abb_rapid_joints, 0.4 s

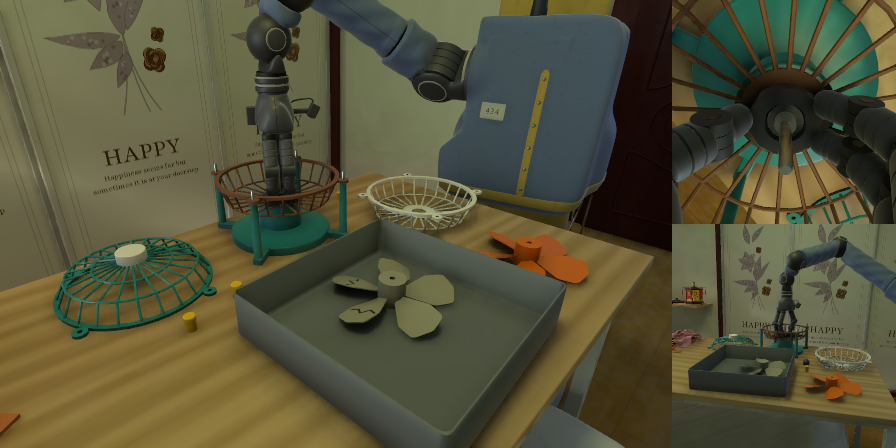R joints 136 40 -133 111 -70 28 106, 715 -298 103, 0 0 -100, 69 72 0, 42, tips 0 -34 176, 15 30 178, -15 31 178. Torso joints 459. Base. Camera 1295 236 384, -75 -51 -43, -56 83 -1
MoveAbsJ [136.2,40.3,-132.8,110.6,-69.5,27.9,106.3], vmax, fine, tool0;
g_MoveTo 41.9;
Set_thumb [0.0,-34.3,176.2];
Set_index [15.2,29.6,177.6];
Set_middle [-15.2,30.6,177.7];
Set_torso [459.4];
Set_base [0.0,0.0,0.0];

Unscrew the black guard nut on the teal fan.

MoveAbsJ [138.9,38.1,-137.3,110.7,-65.5,29.5,61.0], vmax, fine, tool0;
g_MoveTo 26.9;
Set_thumb [0.0,-6.8,166.7];
Set_index [15.2,8.9,170.8];
Set_middle [-15.2,10.0,171.8];
